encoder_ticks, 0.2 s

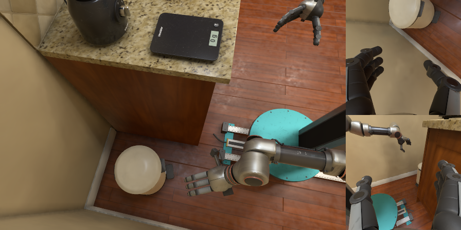R joints -42 10 25 118 104 -84 -9, 225 -238 831, 35 92 -18, 94 -35 3, 126, tips 0 -75 145, 23 74 147, 0 74 147, -23 74 147. L joints -11 -1 -1 92 -20 -49 35, 484 362 681, 55 23 -80, -72 -36 -59, 83, tips 0 51 145, 23 -49 147, 0 -49 147, -23 -49 147. Torso joints 782. Base. Camera 533 421 1477, 12 -35 -93, -98 -21 -5
1571,2167,2330,3394,3237,1088,1945,126,0,-75,145,23,74,147,0,74,147,-23,74,147,1923,2034,2036,3100,1819,1489,2445,83,0,51,145,23,-49,147,0,-49,147,-23,-49,147,782,0,0,2048

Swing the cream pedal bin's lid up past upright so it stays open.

1570,2167,2331,3393,3239,1087,1943,126,0,-75,145,23,74,147,0,74,147,-23,74,147,1925,2027,2039,3083,1791,1504,2454,82,0,51,145,23,-50,147,0,-50,147,-23,-50,147,782,0,0,2048
